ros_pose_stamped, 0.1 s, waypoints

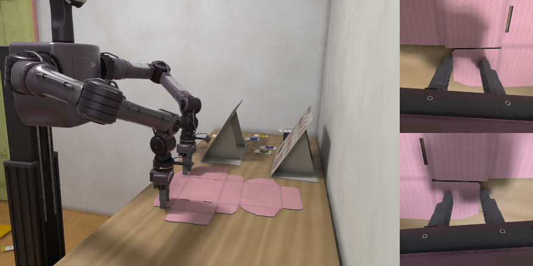R 421 -45 14, -1 7 -100, 9 -99 -7, 41. L 422 282 14, 0 -7 -100, -8 -99 7, 42. Base. Camera 737 -1063 503, -19 96 -23, 98 19 2
right_pose: {position: {x: 0.4213, y: -0.0446, z: 0.0141}, orientation: {x: -0.998, y: -0.044, z: 0.001, w: 0.035}}
right_gripper: {position: 0.0408}
left_pose: {position: {x: 0.4218, y: 0.2819, z: 0.0141}, orientation: {x: 0.999, y: -0.039, z: -0.001, w: 0.035}}
left_gripper: {position: 0.0415}
base: {forward: 0.0000, left: 0.0000, turn_left: 0.000}

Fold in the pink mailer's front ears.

right_pose: {position: {x: 0.4057, y: -0.0869, z: 0.0127}, orientation: {x: -0.998, y: -0.046, z: 0.001, w: 0.044}}
right_gripper: {position: 0.0403}
left_pose: {position: {x: 0.4061, y: 0.2308, z: 0.0126}, orientation: {x: 0.998, y: -0.049, z: -0.003, w: 0.044}}
left_gripper: {position: 0.0401}
base: {forward: 0.0002, left: 0.0004, turn_left: 0.001}
